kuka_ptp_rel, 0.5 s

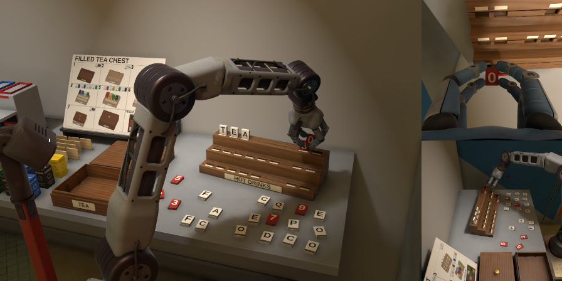R joints 40 15 89 18 55 -127, 823 -351 941, 45 -5 -89, 18 98 3, 15, tips 18 -16 146, 18 15 146, -18 20 147, -18 -21 147. Torso joints 135. Base. Camera -333 -499 1510, 83 34 -44, 35 -94 -6

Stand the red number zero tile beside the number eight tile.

PTP_REL {A1 0.35, A2 2.31, A3 -0.66, A4 1.55, A5 -3.21, A6 -2.18}
GRIP(15.0)
